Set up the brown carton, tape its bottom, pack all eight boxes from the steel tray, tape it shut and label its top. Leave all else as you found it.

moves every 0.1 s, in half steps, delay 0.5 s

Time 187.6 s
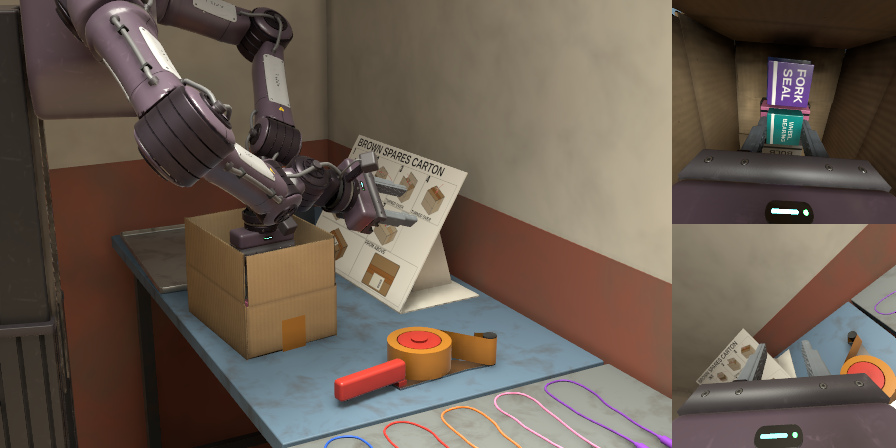C517 R529605608578533554524564427050e456553502 L466657642500600500415500447045e463545703

hold
L497500503
hold
hold
L496500501500500500517
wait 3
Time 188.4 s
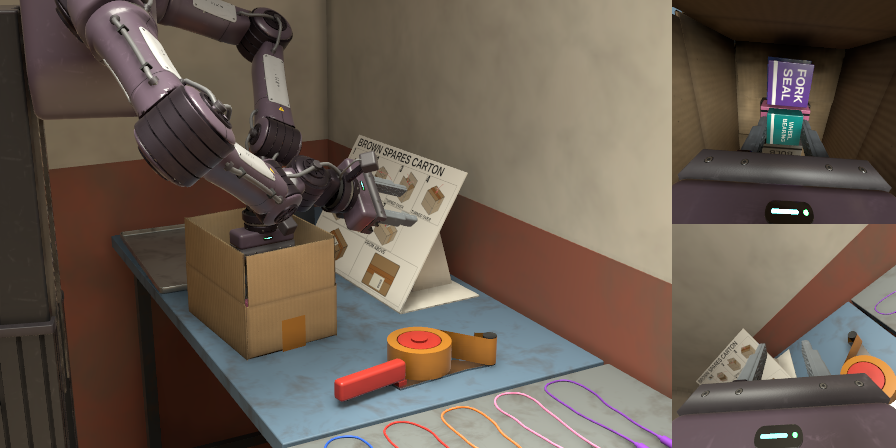C517 R529605608578533554524564427050e456553502 L465657642500600500415500447045e463545703

hold
hold
L499486503
L499460503
L498432501e506460513
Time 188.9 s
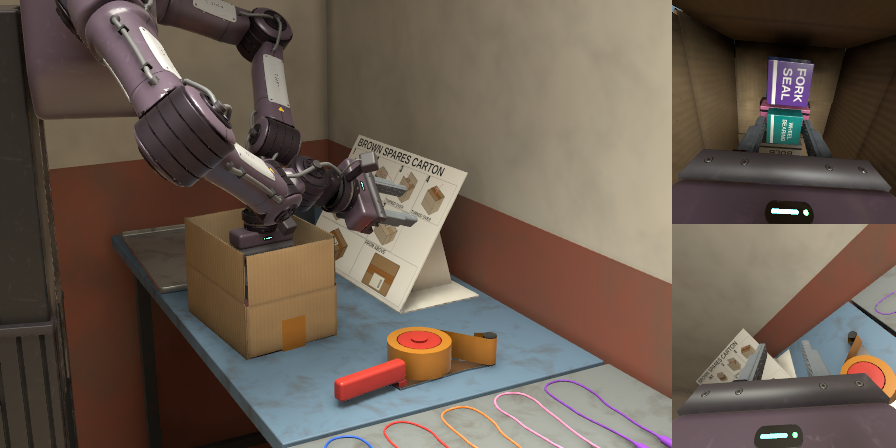C517 R529605608578533554524564427050e456553502 L465657642500600500415500447060e463545704

L498408501e509446514
L498396501e505444517
L496394501e504442518
L497408503
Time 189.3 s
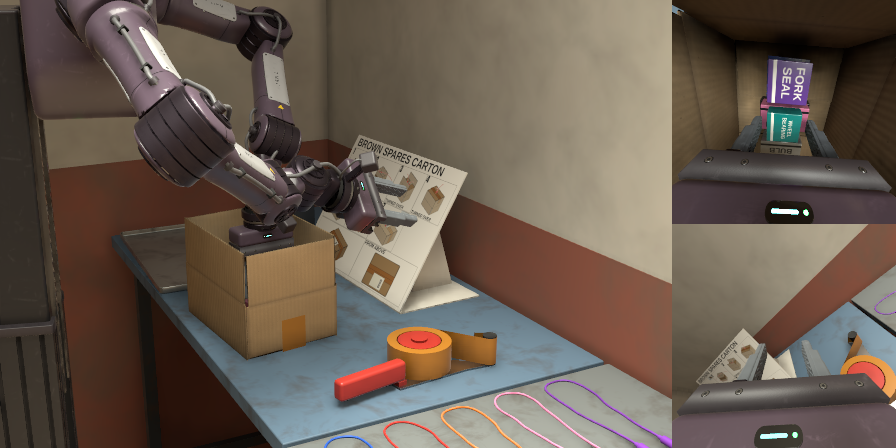C517 R529605608578533554524564427050e456553502 L465655642500600500415500447062e463544704

L497430503
L498456501
hold
hold
